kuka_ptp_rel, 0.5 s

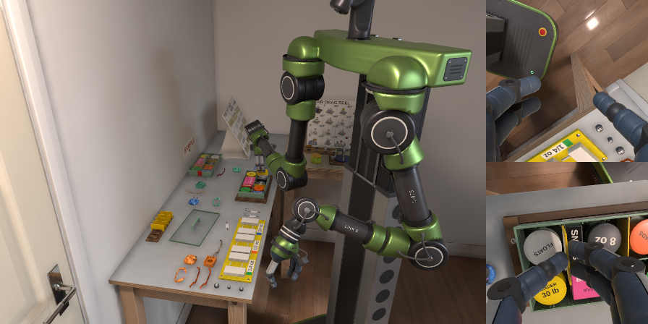R joints 84 0 113 -25 -87 -151, 65 -614 81, -7 14 -99, 51 85 9, 0, tips 0 -7 145, 12 7 147, -12 7 146. L joints -33 -30 139 -29 -81 -135, 302 139 98, 0 0 -100, 97 25 0, 52, tips 0 35 145, 12 -34 147, -12 -34 147. Torso joints 697. Base. Camera 701 914 893, -30 -86 -42, -94 33 -1

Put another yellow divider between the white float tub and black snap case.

R: PTP_REL {A1 0.55, A2 1.37, A3 -2.13, A4 0.91, A5 -1.27, A6 -0.87}
R: SET_index({index_x 0.0, index_y -1.4, index_z -1.0})
L: GRIP(52.6)
